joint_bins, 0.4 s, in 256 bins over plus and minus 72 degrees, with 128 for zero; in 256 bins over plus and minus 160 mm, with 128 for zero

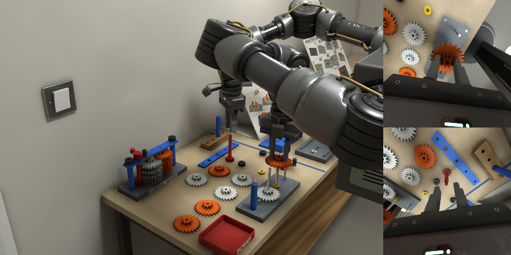R joints 104 9 -118 79 -68 18 -78, 591 -122 934, -1 0 -100, 84 -54 0, 30. L joints 103 -10 -104 110 -70 7 129, 367 -47 931, 0 0 -100, -98 -18 0, 30. Torso joints 731. Base. Camera -69 867 1487, 58 -69 -42, -77 -64 -2

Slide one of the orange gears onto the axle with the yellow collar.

128 128 128 128 128 128 128 69 127 127 125 127 130 127 128 1 127 128 128 128
